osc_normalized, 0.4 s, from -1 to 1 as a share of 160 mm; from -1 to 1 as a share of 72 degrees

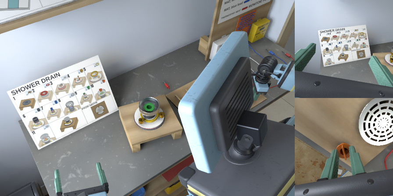R 314 -548 885, 0 0 -100, 70 -72 0, 22. L 414 373 1180, 93 -36 -7, -36 -88 -29, 110. Base. Camera 18 448 1910, 49 -43 -76, -67 -74 -1

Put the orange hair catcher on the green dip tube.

[-0.002, -0.001, -0.003, 0.005, -0.004, 0.000, 0.97, 0.000, 0.000, 0.000, 0.000, 0.000, 0.000, -1.00, 0.000, 0.000, 0.000]
